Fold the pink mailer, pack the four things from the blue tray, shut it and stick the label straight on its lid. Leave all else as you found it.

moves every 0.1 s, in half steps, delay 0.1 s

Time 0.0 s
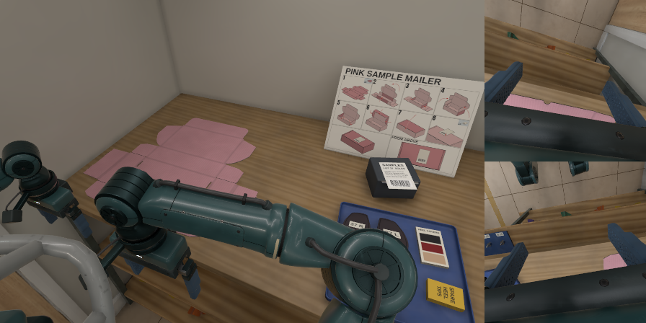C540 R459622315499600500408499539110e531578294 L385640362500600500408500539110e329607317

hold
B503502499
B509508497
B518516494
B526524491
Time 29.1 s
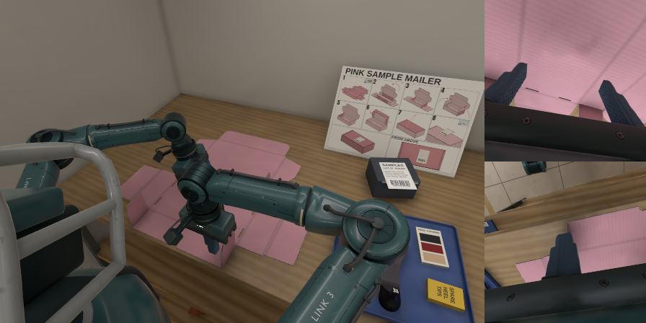C540 R474647347500600500411500545000e543592315 L463654402523597490536501593100e377602391

L506506492
R500500500
L500500500500500500500
hold
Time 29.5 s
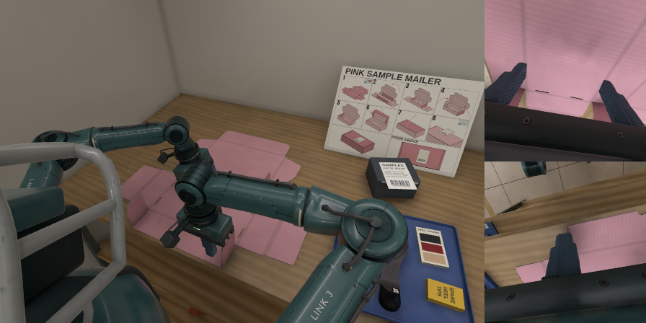C540 R474648346500600500411500545000e543592315 L465655400523597488545501589100e379604391

R500502500 L500502500
R500510500 L499514502
R500520500 L497532500
R500534500 L497554500
R498546499 L497566500e500520503
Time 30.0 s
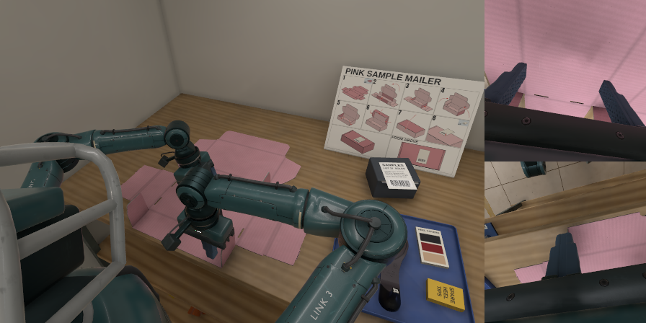C540 R474651346500600499411500545000e543593316 L464660400523597488545500589100e378605392

R500552497 L499562502e499516502
R500552497 L500548500e499518502
R501540498 L498534499
R500526500 L498526499
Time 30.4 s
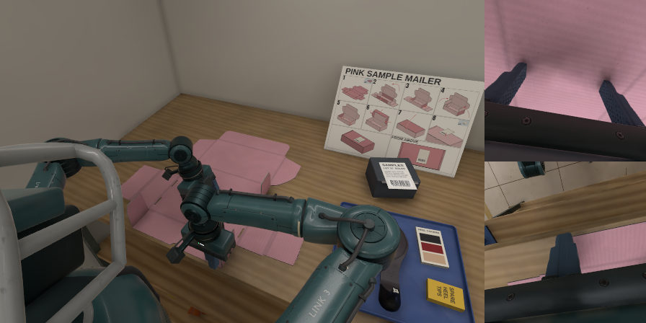C540 R474661346500600499411500545000e543598318 L464671400523597488545501589100e378610392

R500512500 L498528499
R500504503 L498532499
R504500511
R510496520
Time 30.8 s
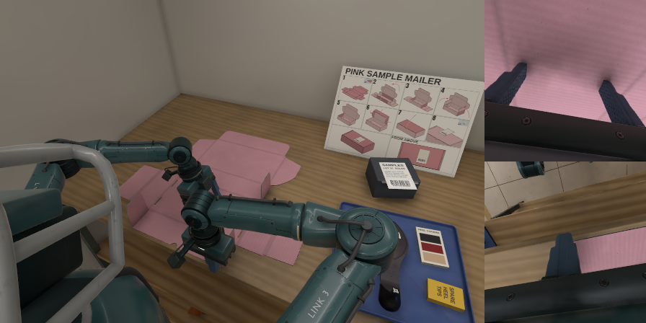C540 R473664346500600500411500545000e543600318 L464671400524596489545499589100e378610392

R514486528e505490494
R517476535e502486494
R518468536e498486496
R520464540e502486494
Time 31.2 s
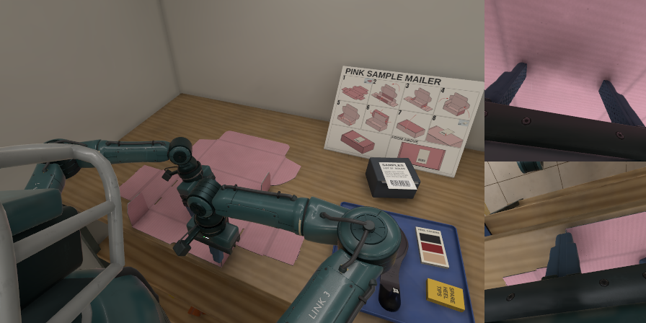C540 R476660351500600499411500545000e543599317 L464671400524596489545499589100e378610392

R524466548
R525472553
R527480557
R530490560
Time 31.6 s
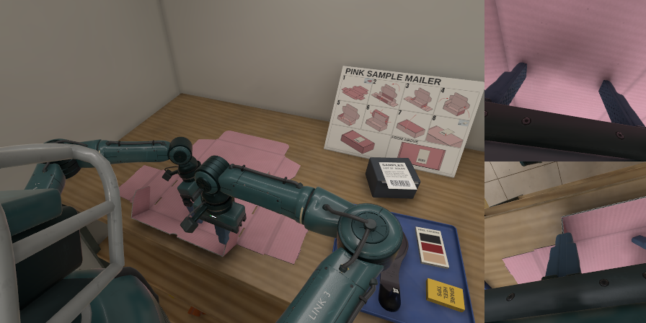C540 R480652359499600499411500545000e543596317 L464671401524596489545499589100e378610392

R532502561
R531510558
R528520553
R526526549
